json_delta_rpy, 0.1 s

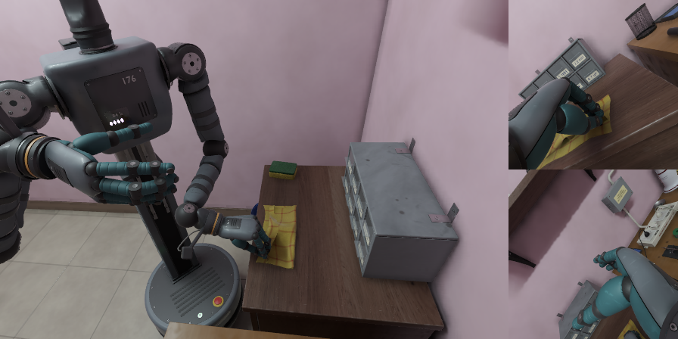R 416 -36 444, 14 98 -10, 98 -15 -10, 96, tips 15 -12 123, 21 106 124, 4 106 125, -13 107 122, -28 104 102. L 413 135 31, 36 35 -87, -62 -61 -50, 0, tips 15 -39 126, 24 -49 125, 8 -51 127, -10 -43 56, -22 -42 51. Camera 764 -106 642, -65 44 -61, 61 79 -8

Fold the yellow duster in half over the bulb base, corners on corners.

{"left": {"thumb": {"thumb_x": -0.1, "thumb_y": 5.5, "thumb_z": 1.7}, "index": {"index_x": 0.6, "index_y": -3.8, "index_z": 1.1}, "middle": {"middle_x": -0.5, "middle_y": -3.7, "middle_z": 0.7}, "ring": {"ring_x": 0.1, "ring_y": 1.3, "ring_z": 2.1}, "little": {"little_x": -0.4, "little_y": 1.0, "little_z": 1.1}}}
